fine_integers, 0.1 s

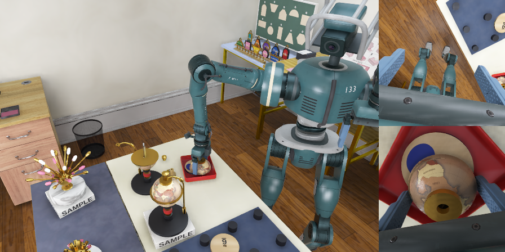R 175 -476 808, 5 -1 -100, -98 20 -5, 100. L 479 44 1256, 0 0 -100, 0 -100 0, 110. Base. Camera 1189 -229 1723, -80 -24 -55, -28 96 -1
17471,-47595,80771,-19607,24097,-610,9962,47867,4382,125609,-31416,-5,-3,11000,0,0,0

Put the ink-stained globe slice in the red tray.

17479,-47626,80615,-19617,24076,-623,10962,47865,4371,125626,-31417,1,-8,11000,-3,1,-1
